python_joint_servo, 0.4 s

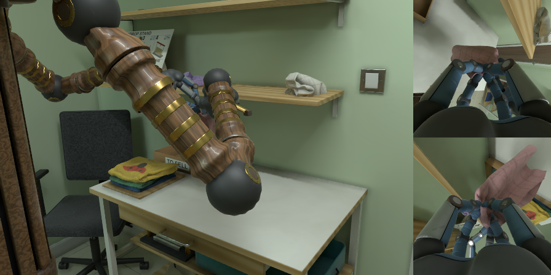R joints 80 41 -97 132 36 -56 -94, 674 -131 352, 72 50 -48, -65 73 -22, 7, tips 0 -14 175, 10 1 173, 2 12 173, -11 -3 173. L joints 44 59 -91 130 34 -71 -113, 636 -54 365, 56 -50 -67, 74 -7 67, 4, tips 0 12 175, 11 3 173, -2 -12 174, -12 0 175. Torso joints 453. Base. Camera -358 -874 617, 76 59 -28, 61 -79 -4
right.servo_j([1.389, 0.712, -1.686, 2.301, 0.631, -0.973, -1.645])
right.gripper.move(0.007)
right.move_thumb(0.000, -0.014, 0.175)
right.move_index(0.010, 0.001, 0.173)
right.move_middle(0.002, 0.012, 0.173)
right.move_ring(-0.011, -0.003, 0.173)
left.servo_j([0.761, 1.030, -1.589, 2.270, 0.587, -1.240, -1.969])
left.gripper.move(0.004)
left.move_thumb(0.000, 0.012, 0.175)
left.move_index(0.011, 0.003, 0.173)
left.move_middle(-0.002, -0.012, 0.174)
left.move_ring(-0.012, 0.000, 0.175)
torso.move(0.453)
base.move(0.000, 0.000, 0.000)

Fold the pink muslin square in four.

right.servo_j([1.357, 0.722, -1.665, 2.328, 0.582, -1.026, -1.624])
right.gripper.move(0.000)
right.move_thumb(0.000, 0.001, 0.166)
right.move_index(-0.012, 0.000, 0.158)
right.move_middle(0.000, -0.010, 0.158)
right.move_ring(0.010, 0.000, 0.159)
left.servo_j([0.749, 1.088, -1.628, 2.285, 0.519, -1.252, -2.033])
left.gripper.move(0.000)
left.move_thumb(0.000, -0.002, 0.165)
left.move_index(-0.011, 0.000, 0.158)
left.move_middle(0.000, 0.012, 0.157)
left.move_ring(0.012, 0.000, 0.157)
